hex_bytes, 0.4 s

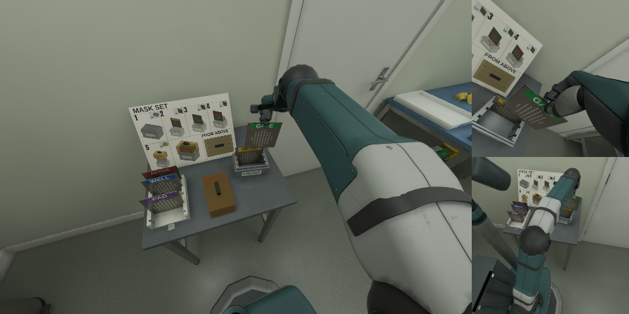R 104 352 452, -1 100 8, -7 -8 99, 0, tips 15 40 125, 24 52 126, 6 53 126. Base. Head 71 50. Camera 626, 0 77 64, 100 0 0

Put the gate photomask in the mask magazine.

9577D888C7F0808781FFF800800800800800800800800800800800800800800
